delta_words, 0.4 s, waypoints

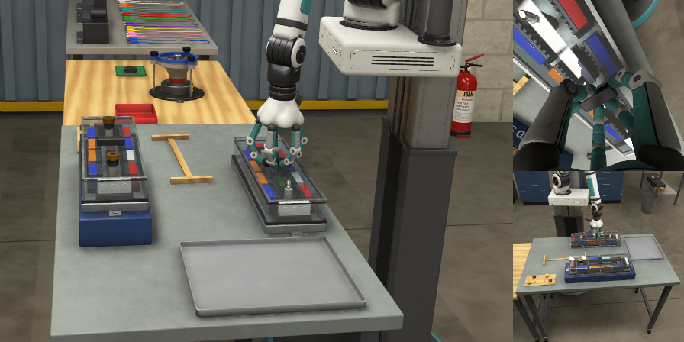R 78 646 1823, -2 100 2, 20 2 -98, 18, tips 0 -18 146, 35 -11 145, 9 14 145, -10 13 146, -35 -11 146. Base. Camera 1583, 2 35 94, 100 -5 0

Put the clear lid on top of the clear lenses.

R down 5 close 9t500501500i496498501m505497501r495497501l505498502
